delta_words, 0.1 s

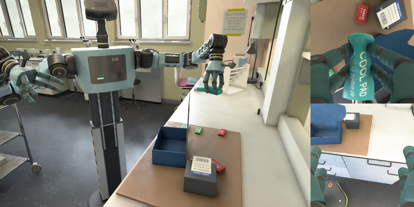R -392 205 662, 82 53 -19, -23 0 -97, 112, tips 19 -66 131, 19 66 131, -19 66 131, -19 -66 131. L 265 268 849, -8 95 -30, -67 -27 -69, 14, tips 18 13 132, 19 -17 132, -19 -21 131, -19 20 132. Base. Camera 608, 0 36 93, 100 1 0

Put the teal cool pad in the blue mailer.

R right 0 tipaway 0t500500500i500500500m500500500r500500500 L left 49 up 27 away 10 tipnear 1 cw 8 tipright 2 close 14t501497499i500504499m500503499r500496499 B500500500
